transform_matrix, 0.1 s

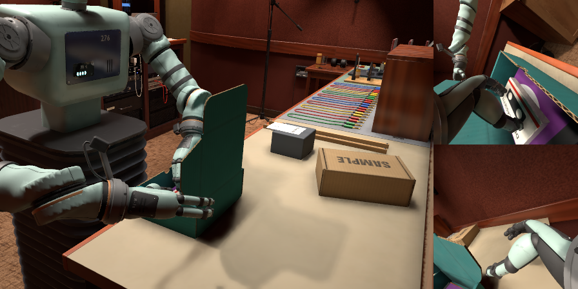R 571 -251 971, -1 93 -37, 100 1 1, 68, tips 13 -1 104, 18 80 106, 3 80 105. L 453 -61 879, 38 0 -93, -4 100 -2, 62, tips 11 -2 104, 16 -77 105, 3 -77 105. Base. Camera 872 -694 1278, -46 81 -36, 86 50 4
right matrix: -0.010 1.000 -0.011 0.571 0.371 0.014 0.929 -0.251 0.929 0.005 -0.371 0.971; gripper: 0.068; thumb: 0.013 -0.001 0.104; index: 0.018 0.080 0.106; middle: 0.003 0.080 0.105
left matrix: -0.924 -0.043 0.379 0.453 -0.048 0.999 -0.003 -0.061 -0.379 -0.021 -0.925 0.879; gripper: 0.062; thumb: 0.011 -0.002 0.104; index: 0.016 -0.077 0.105; middle: 0.003 -0.077 0.105
base: 0.000 0.000 0.000

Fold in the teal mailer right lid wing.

right matrix: -0.010 1.000 -0.011 0.572 0.373 0.014 0.928 -0.250 0.928 0.005 -0.373 0.971; index: 0.018 0.079 0.105; middle: 0.004 0.079 0.105
left matrix: -0.926 -0.043 0.374 0.454 -0.046 0.999 0.003 -0.061 -0.374 -0.014 -0.927 0.873; thumb: 0.015 -0.001 0.105; index: 0.019 -0.076 0.105; middle: 0.004 -0.076 0.105
